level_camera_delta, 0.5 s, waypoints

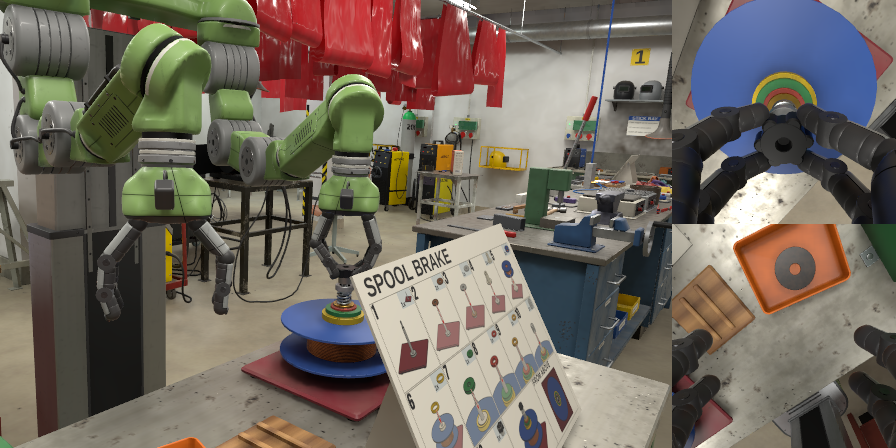R -176 204 585, 3 100 -9, -96 0 -28, 96, tips 18 -56 146, 18 56 147, -18 56 147, -18 -56 146. L 27 225 842, 0 100 0, -99 0 10, 17, tips 19 15 145, 18 -18 145, -18 -16 145, -18 17 146. Base. Camera 1254, 1 18 98, 100 -5 0

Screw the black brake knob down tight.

R500500500500500500501t500500500i500500500m500500499r500500500 L499499500500619500485t500491496i500517494m500514494r500485494 B500500500
